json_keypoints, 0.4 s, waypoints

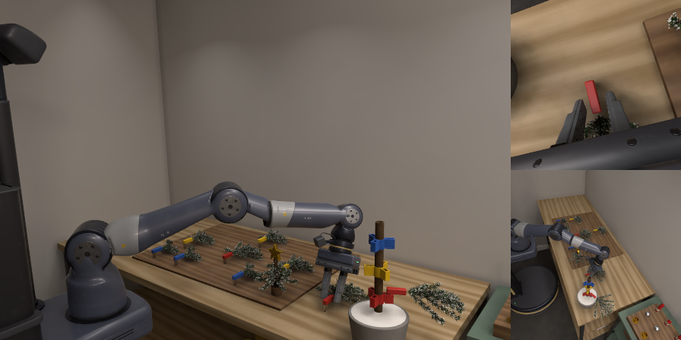R 484 -451 31, -42 -1 -91, 0 100 -1, 30. Base. Camera -486 -1009 590, 76 63 -18, 64 -77 -4
{"arm": {"points": [534.5, -450.3, 139.4, 483.6, -475.9, 30.9, 483.7, -426.0, 30.6]}, "base": [0.0, 0.0, 0.000]}

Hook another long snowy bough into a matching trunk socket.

{"arm": {"points": [534.0, -450.3, 137.9, 483.2, -460.9, 29.3, 483.2, -440.9, 29.2]}, "base": [0.0, -0.2, 0.000]}
